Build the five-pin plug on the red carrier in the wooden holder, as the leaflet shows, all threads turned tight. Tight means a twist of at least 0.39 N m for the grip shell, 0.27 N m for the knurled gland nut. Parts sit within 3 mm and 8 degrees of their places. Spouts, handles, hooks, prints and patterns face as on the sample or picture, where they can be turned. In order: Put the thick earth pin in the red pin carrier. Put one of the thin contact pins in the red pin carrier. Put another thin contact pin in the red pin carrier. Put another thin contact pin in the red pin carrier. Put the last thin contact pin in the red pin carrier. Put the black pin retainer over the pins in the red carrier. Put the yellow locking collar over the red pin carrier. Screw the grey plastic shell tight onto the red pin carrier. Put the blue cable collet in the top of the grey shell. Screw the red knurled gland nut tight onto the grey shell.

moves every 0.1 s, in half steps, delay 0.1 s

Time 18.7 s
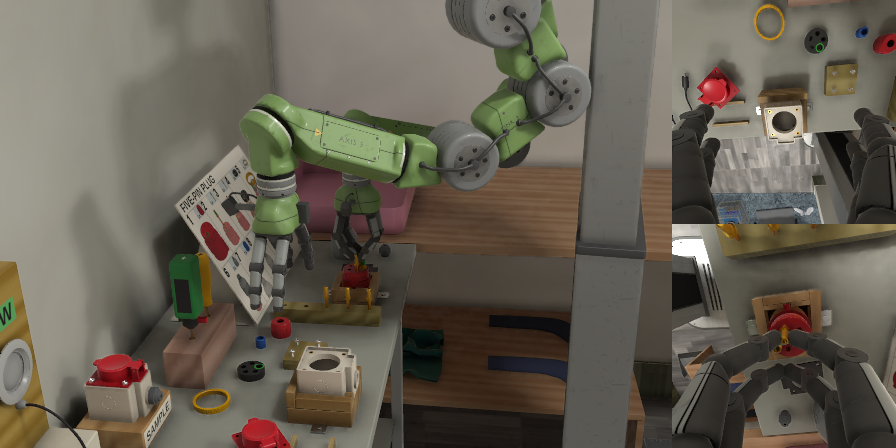C522 R506675649500600500404500529003t518491647i518511646m482506646r482494646e580622665 L473642551500600500529500596126t518574647i518426647m482426647r482574647e546598568

R503512501
R504504500
hold
hold
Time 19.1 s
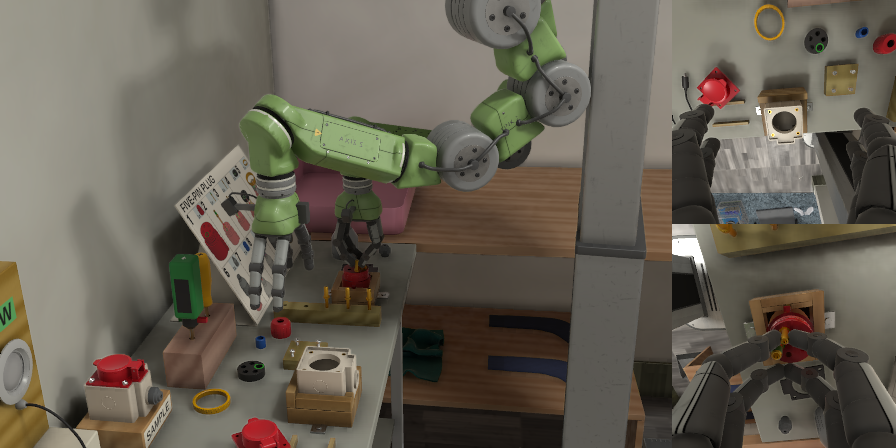C522 R506677649500600500404500529003t518491647i518511646m482506646r482494646e581622665 L473642551500600500529500596126t518574647i518426647m482426647r482574647e546598568

Rt500506497i500492497m500494497r500506497
Rt500502499i500497499m500498499r500502499
Rt500499500i500501500m500501500r500499500
Rt500499500i500501500m500501500r500499500
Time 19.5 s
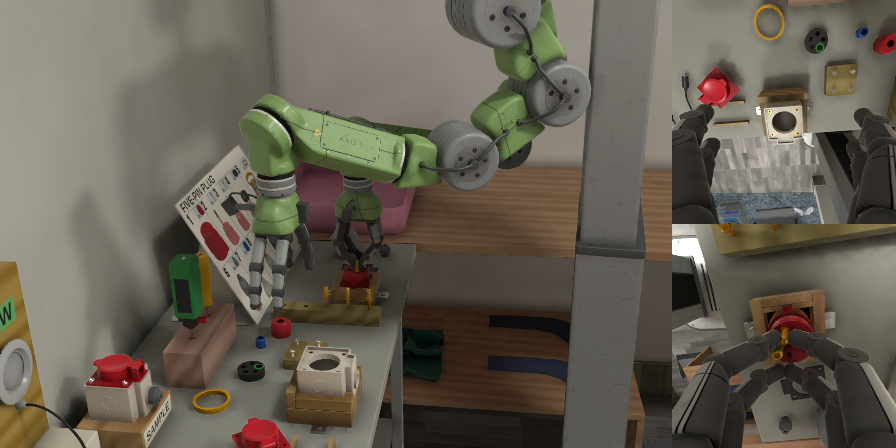C522 R506677649500600500404500529006t518490647i518512647m482507646r482493646e581622665 L473642551500600500529500596126t518574647i518426647m482426647r482574647e546598568

Rt500498500i500502500m500502500r500498500
Rt500498500i500502500m500502500r500498500
Rt500494500i500506500m500506500r500494500
Rt500494500m500508501r500492501
